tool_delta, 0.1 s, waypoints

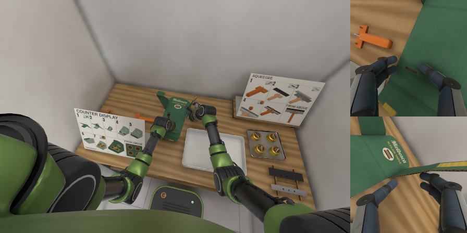R 118 804 564, -4 60 80, 60 -63 50, 47, tips 0 -32 146, 12 31 146, -12 32 147. L -84 891 480, -35 83 43, 93 37 5, 46, tips 0 32 145, 12 -32 147, -12 -32 147. Base. Head 12 58. Camera 922, 0 85 53, 100 0 0

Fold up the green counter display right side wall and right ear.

R515507464510480528494t500503500i500497500m500496500 L497502504500499502514t500514501i500500500m500500500 B500500500 E497500
